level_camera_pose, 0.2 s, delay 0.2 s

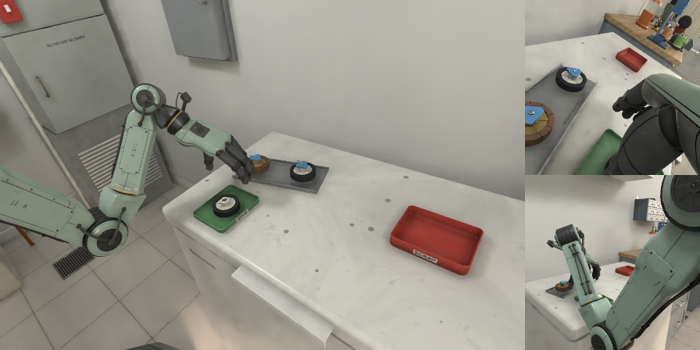R -152 453 687, 16 98 12, 88 -9 -46, 115, tips 19 -13 148, 27 125 149, 5 126 150, -16 126 145. Camera 547, -8 58 81, 99 13 0
R462613422516598512588491454115t500500500i500500500m500500500r500500500

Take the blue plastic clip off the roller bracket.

R462613422516598512588491454111i497500500m500474496r500484500
